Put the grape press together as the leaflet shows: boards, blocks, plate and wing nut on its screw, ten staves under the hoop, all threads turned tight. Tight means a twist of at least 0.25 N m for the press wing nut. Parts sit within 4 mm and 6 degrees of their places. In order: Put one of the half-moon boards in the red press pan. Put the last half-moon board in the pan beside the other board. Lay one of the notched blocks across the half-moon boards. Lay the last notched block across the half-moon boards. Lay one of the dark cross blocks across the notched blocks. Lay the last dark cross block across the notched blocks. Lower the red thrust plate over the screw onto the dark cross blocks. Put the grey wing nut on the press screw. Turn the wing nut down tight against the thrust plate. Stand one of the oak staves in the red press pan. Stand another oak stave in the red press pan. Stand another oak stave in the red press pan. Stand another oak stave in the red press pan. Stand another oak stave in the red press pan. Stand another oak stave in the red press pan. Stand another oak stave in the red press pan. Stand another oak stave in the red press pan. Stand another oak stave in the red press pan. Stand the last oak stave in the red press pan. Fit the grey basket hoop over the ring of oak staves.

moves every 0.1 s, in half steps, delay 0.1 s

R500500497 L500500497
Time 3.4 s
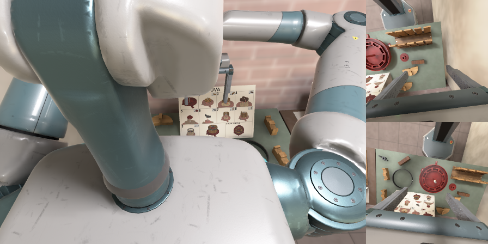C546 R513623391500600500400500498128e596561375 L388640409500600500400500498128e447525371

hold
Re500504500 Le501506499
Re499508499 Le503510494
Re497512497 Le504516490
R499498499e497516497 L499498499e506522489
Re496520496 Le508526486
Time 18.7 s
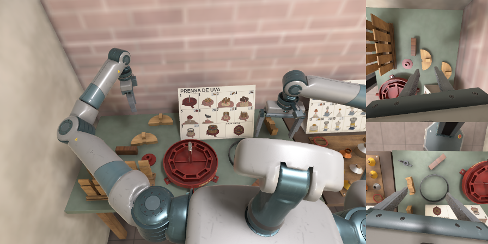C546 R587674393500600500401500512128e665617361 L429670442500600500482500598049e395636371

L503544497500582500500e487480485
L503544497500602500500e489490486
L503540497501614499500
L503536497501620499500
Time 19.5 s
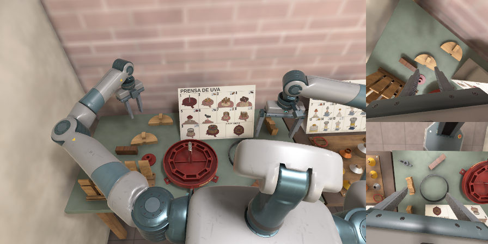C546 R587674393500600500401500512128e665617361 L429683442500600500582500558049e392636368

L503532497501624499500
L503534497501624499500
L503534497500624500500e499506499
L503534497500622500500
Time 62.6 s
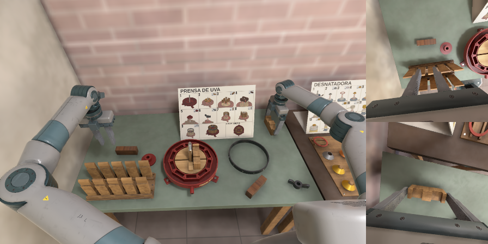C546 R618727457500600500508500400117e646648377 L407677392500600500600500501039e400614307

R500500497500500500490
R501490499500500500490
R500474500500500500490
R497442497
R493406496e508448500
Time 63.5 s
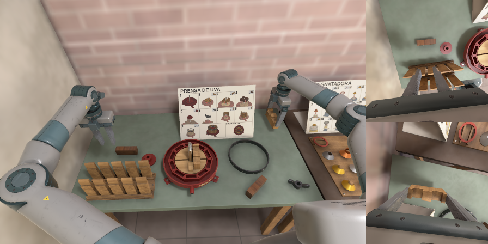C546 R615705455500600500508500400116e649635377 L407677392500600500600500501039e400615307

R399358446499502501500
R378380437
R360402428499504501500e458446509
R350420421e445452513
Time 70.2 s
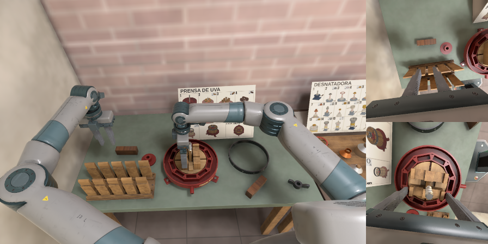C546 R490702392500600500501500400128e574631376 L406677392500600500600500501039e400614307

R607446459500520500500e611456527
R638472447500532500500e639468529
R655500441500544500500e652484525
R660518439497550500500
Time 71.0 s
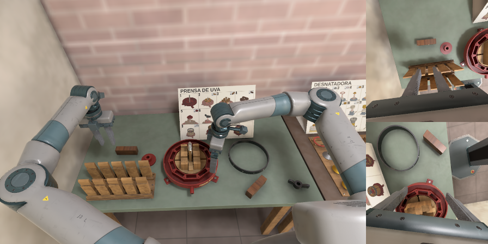C546 R532696377499600501461500408128e620625382 L407677392501600500600499501039e400614307

R660544436499554499500e650516475
R659550437499554499500e649522467
R646564442497548500500
R628578449497538500500
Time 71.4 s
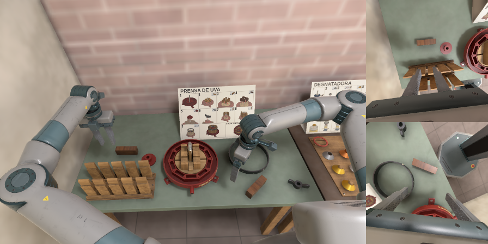C546 R557702367499600501435500424128e644628378 L407677392501600500600499501039e400615307

R597582461499524499500
R560572472499514499500
R529552484
R511530494
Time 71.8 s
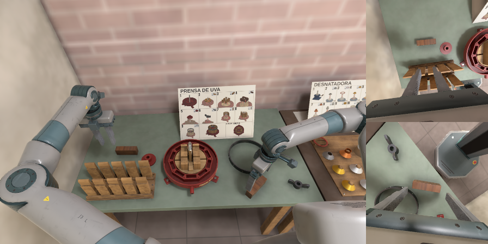C546 R572714361499600501425500434128e656636374 L407677392500600500600500501039e400615307

hold
hold
R501502499
hold
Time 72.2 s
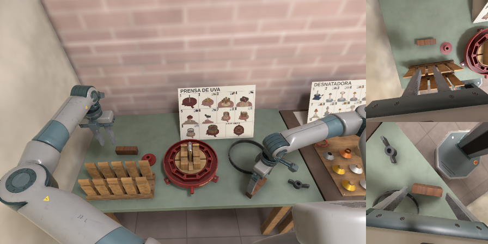C546 R573717361500600500425500434128e656637374 L407677392500600500600500501039e400615307

R501504499
R501514499
R500528497
R499546499
R499558499
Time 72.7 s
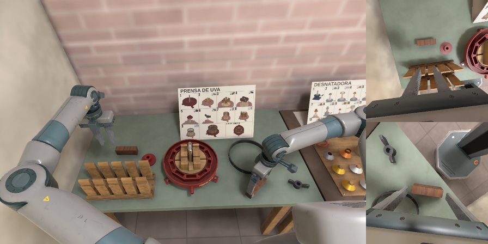C546 R573720361500600500425500434128e656640374 L407677392500600500600500501039e400615307

R499556499
R499546499500500500500
R499530499
hold
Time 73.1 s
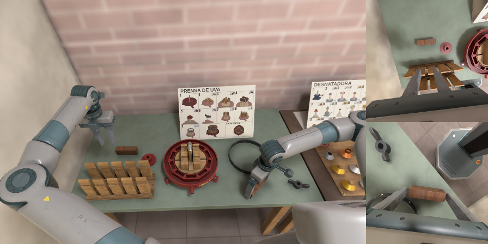C546 R573728361500600500425500434128e655644374 L407677392500600500600500501039e400615307

hold
hold
R501502499
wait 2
R501500499500500500460
R501500499500500500460
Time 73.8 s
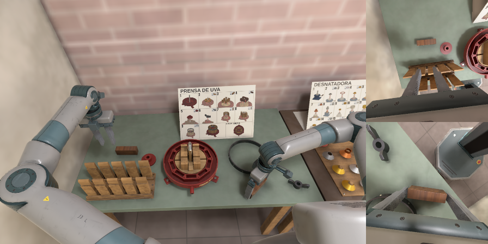C546 R573729361500600500425500434128e655646374 L407677392500600500600500501039e400615307

R501500499500500500460
R501500499500500500490
R501498499500500500490
R499484499500500500490e497480503
R493464502
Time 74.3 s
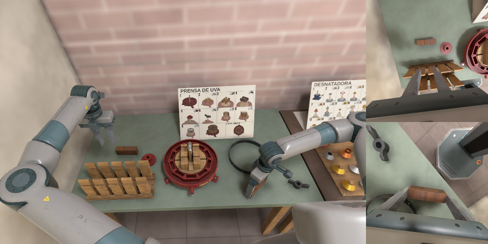C546 R573729361500600500425500434116e655646374 L407677392500600500600500501039e400615307

R470430507500504500500
R446402515500508500500
R420378525500516500500
R400366531500522500500
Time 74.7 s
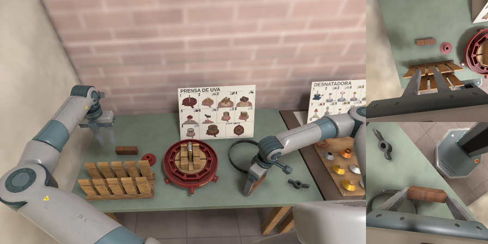C546 R567718363500600500423500436116e648636377 L407677392500600500600500501039e400614307

R386362534500528500500
R379362536500534500500e386404520
R376364536501536501500
R376364536501538501500
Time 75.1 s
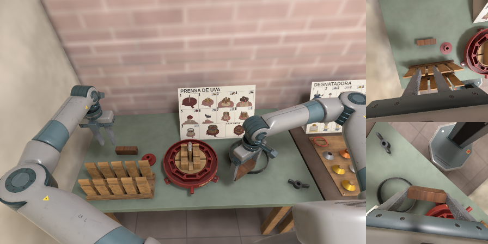C546 R552698368500600499415500447116e635625380 L407677392500600500600500501039e400614307

R376364536501538501500
R377364537501538501500
R375364537501538501500
R375368537501536501500
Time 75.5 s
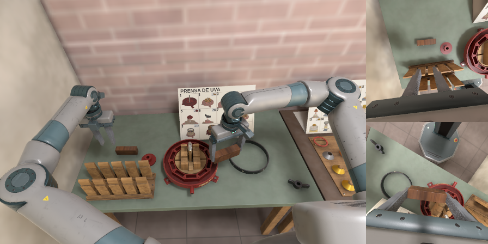C546 R532676374501600499406500466116e616611380 L407677392500600500600500501039e400614307

R373384538501536501500
R373412538501534501500e368448464
R386478534501530501500
R407548527503524503500
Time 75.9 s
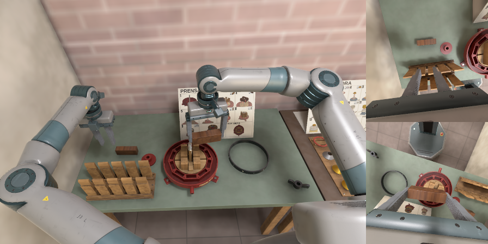C546 R511657380501600499401500486116e595600375 L406677392500600500600500501039e400614307

R438618521503518503500
R466658515503512503500e472586520
R487670507e490594524
R497662500e496588521
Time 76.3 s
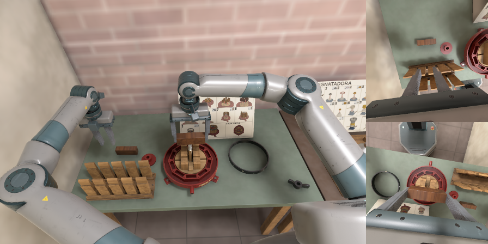C546 R498669384500600499400500498116e582606375 L406677392500600500600500501039e400614307

R501630496e499572516
R503592497e499550510
R503552497
R504526499500500500500
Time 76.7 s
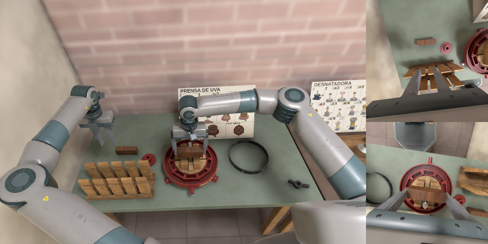C546 R497691384500600500400500499116e582618377 L407677392500600500600500501039e400614307

hold
hold
hold
hold
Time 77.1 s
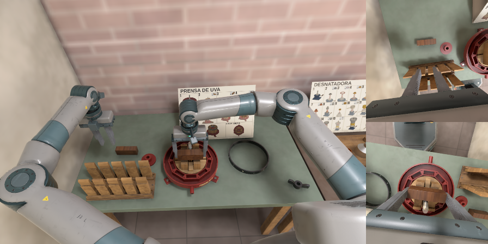C546 R497695385500600500400500499116e582620378 L406677392500600500600500501039e400614307

hold
hold
hold
R504500499
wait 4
R501500496
R500502494500498500500
R501506493
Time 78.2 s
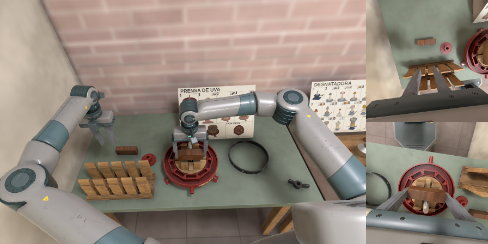C546 R498695384500600500400500499116e582620378 L407677392500600500600500501039e400614307

R500510494
R501514496
R503516497
R503516497
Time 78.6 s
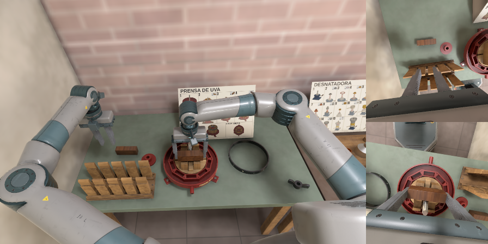C546 R497696384500600500400500498116e582621378 L407677392500600500600500501039e400614307

R503516500
R503516497
R501516499
R501512499
